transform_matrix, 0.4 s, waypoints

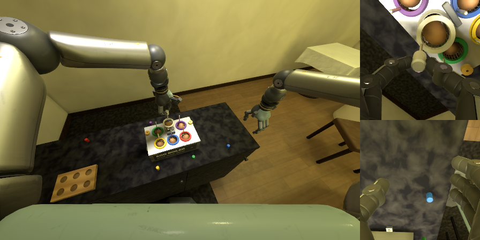R 558 -429 1029, 0 -1 -100, -90 -43 1, 77, tips 0 -49 145, 23 47 147, 0 46 147, -23 47 146. L 580 73 1122, 6 -6 -100, -88 47 -8, 11, tips 0 14 143, 23 -81 144, 0 -15 145, -23 -77 145. Base. Head 0 52. Camera 133 -1 1612, 62 0 -79, 0 -100 0
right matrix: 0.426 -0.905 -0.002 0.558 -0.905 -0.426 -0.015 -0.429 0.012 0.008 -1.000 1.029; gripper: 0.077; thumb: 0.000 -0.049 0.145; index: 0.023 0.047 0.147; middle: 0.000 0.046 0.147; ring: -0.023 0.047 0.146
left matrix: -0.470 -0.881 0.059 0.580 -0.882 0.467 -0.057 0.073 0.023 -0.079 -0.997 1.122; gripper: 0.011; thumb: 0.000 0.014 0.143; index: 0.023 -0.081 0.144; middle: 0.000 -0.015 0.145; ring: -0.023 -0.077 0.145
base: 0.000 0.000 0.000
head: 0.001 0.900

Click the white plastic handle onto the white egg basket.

right matrix: 0.426 -0.905 -0.001 0.558 -0.905 -0.426 -0.015 -0.430 0.013 0.008 -1.000 1.030; gripper: 0.078; middle: 0.000 0.047 0.147; ring: -0.023 0.047 0.147
left matrix: -0.955 -0.298 -0.002 0.576 -0.297 0.951 -0.088 0.052 0.028 -0.084 -0.996 1.145; gripper: 0.000; thumb: 0.000 -0.016 0.124; middle: 0.000 0.032 0.111; ring: -0.023 -0.078 0.145
head: -0.001 0.900
